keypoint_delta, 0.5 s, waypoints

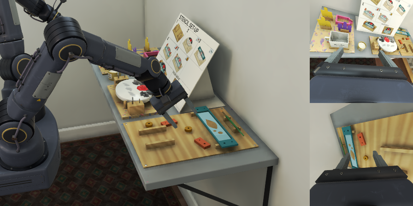R 86 736 1294, 53 84 13, -81 55 -21, 70. L -327 650 1871, 82 58 -3, 13 -24 -96, 110. Base. Camera 838, -1 47 88, 100 1 0

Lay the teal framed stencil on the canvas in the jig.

R500500501500500498500499497 L499500500500500500501499501 B581527524
